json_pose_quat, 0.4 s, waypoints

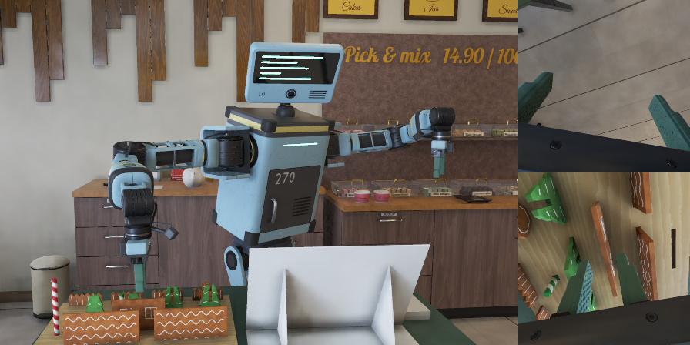R 246 -696 943, 0 1 -100, 83 -55 0, 28. L 415 431 1151, -1 -1 -100, -35 94 0, 110. Base. Camera 1323 -1241 1367, -75 65 -12, 66 76 0
{"right": {"position": [0.246, -0.696, 0.943], "rotation": [0.004, -0.881, -0.473, -0.004], "gripper": 0.028}, "left": {"position": [0.415, 0.431, 1.151], "rotation": [0.003, 0.179, -0.984, 0.003], "gripper": 0.110}, "base": [0.000, 0.000, 0.000]}

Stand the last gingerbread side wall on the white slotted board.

{"right": {"position": [0.244, -0.702, 0.933], "rotation": [0.001, -0.880, -0.474, -0.003]}}
